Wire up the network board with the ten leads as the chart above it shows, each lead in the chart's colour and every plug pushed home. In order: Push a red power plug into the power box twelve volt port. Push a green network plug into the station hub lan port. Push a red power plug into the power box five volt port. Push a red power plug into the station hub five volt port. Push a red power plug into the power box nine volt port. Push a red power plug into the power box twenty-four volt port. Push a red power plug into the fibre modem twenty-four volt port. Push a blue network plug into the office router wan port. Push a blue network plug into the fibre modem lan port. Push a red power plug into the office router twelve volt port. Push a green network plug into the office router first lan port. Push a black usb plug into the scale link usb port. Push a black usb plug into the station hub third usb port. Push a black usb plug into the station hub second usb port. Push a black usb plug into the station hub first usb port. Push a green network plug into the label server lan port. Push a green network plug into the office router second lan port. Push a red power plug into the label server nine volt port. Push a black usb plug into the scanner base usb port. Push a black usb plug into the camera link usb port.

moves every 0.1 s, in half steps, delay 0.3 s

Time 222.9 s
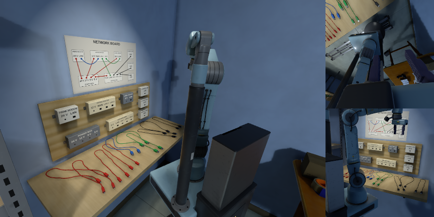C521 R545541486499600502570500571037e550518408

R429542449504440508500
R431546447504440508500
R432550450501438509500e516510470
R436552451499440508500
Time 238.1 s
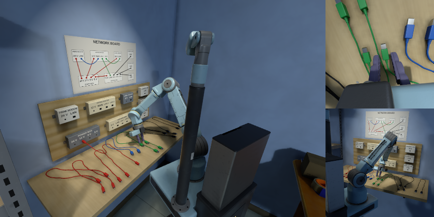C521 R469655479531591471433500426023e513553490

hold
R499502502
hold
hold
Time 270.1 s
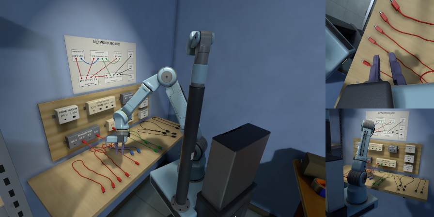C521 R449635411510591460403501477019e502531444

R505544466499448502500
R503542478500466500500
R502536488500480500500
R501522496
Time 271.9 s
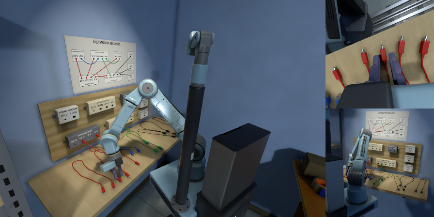C521 R451657399531591471432500427019e479548442

hold
hold
hold
hold
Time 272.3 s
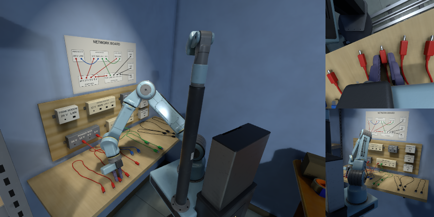C521 R451659399531591471432500427012e478549442

hold
hold
hold
R500490500500502500500
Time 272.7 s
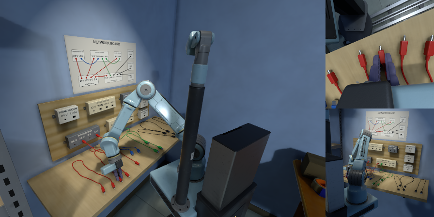C521 R451659399531591471432500427011e478549442

R497478501500508500500
R495460503499526502500
R488446504499548502500
R482442509500566500500
R474446515501574498500
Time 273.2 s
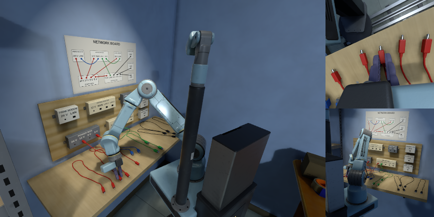C521 R451655399528591468425500434011e482545443

R468452521500576500500
R461456527500576500500e547466486
R458464530500576500500e538472481
R453470533499576502500e532478481
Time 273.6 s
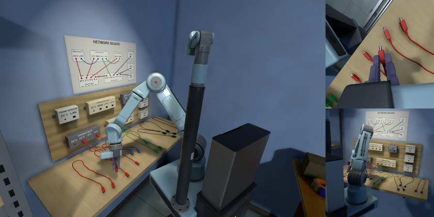C521 R445642402508591459402500482011e494536443

R449478538499576502500
R447482539500578500500
R448486542500578500500
R448488542502576501500
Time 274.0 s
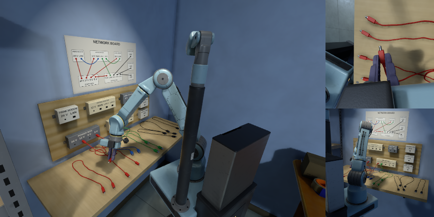C521 R435636410483590461408500539011e501531439

R448492542500576500500
R448496542500576500500
R450498542502574501500
R453498539502570501500
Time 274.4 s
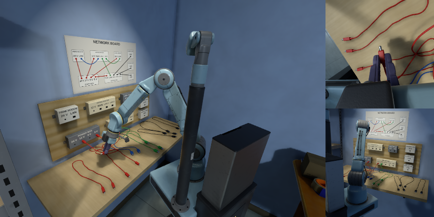C521 R423633419464590476446501584011e501530432

R453500539501572498500
R453502539501572498500e460530406
R453506539503570499500e456542405
R454506537503566499500e453552415
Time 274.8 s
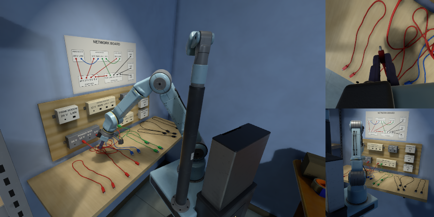C521 R413632428458591499500501600011e496533418

R451506539500554500500e450554435
R453504535500536500500
R460504531500522500500
R468504525502510501500
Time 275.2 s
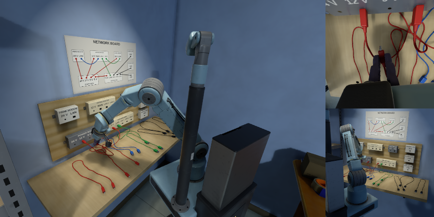C521 R402633437462591519546500589011e485543400

R480502516502504501500
R489502507
hold
hold
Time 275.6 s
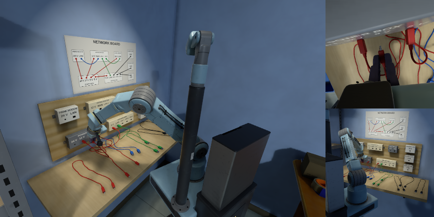C521 R395634442464590524556500583011e479549399

hold
R501498503
R502496507
R501496509
R501496509
R501496509
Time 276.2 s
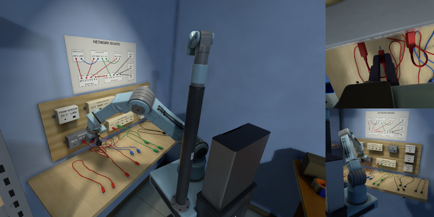C521 R395634442464590524556500583011e479549399

R499498510
R495498509502500501500
R494500506
R494500504
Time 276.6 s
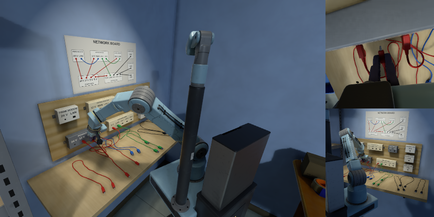C521 R395633445464590524556500583011e478549401

R492500506
R492500506
R492500506
R491500508
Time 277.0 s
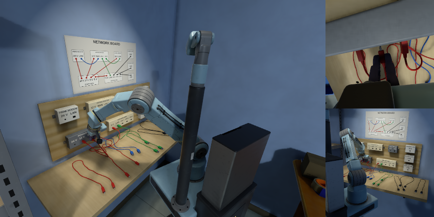C521 R394633446464590525556499583011e477550401

R489500507500500500500
R487500508
R486500510
R484500511
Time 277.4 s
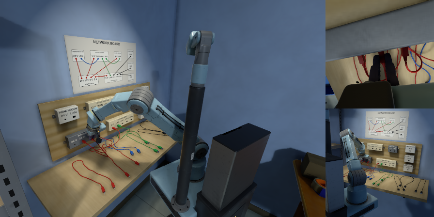C521 R393633447465590524556499583011e476551402

R481500513
R489500507
R494500506
R497500503
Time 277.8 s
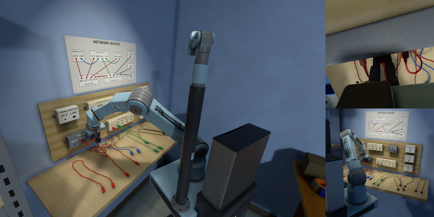C521 R391633447466591524556499583011e475552403

R500500500
R503500499
hold
hold
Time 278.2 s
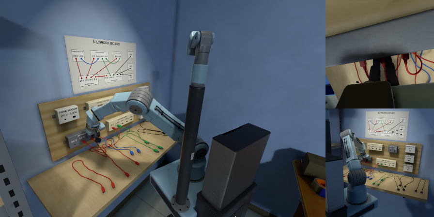C521 R391633447465590524556499583011e476551403

R502500501500500500510
R500500500500500500508
hold
hold
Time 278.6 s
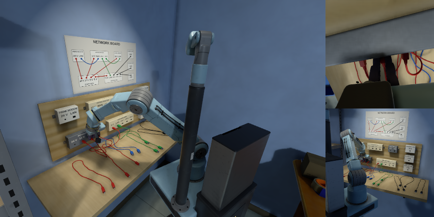C521 R391633447464590525556499583011e476551403

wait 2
R501496496
R507490492
R518482483500496500500
R540472467500484500500
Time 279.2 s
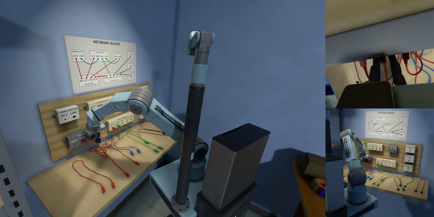C521 R391633447464590524556500583019e476551402

R556466453500468500500
R556474445500446500500
R551486443501430498500
R549492442500424500500
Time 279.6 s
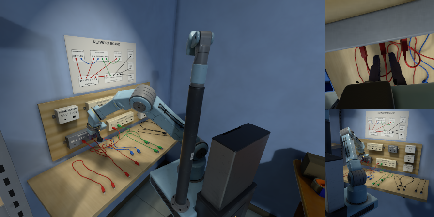C521 R398628442462590521548500588019e486542403

R546496439500422500500
R544500439500422500500e534478558
R542504436498424499500e523486546
R544508432498422499500e513492542
